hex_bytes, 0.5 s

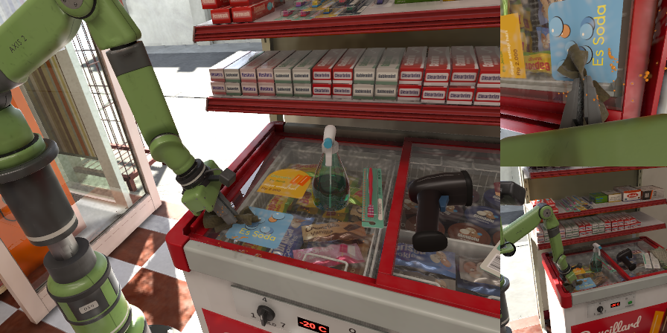R -96 486 590, 43 90 5, -19 15 -97, 5. Camera 488, -7 51 86, 99 13 0

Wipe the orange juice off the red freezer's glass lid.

789A0D7757A87D9C39EF9
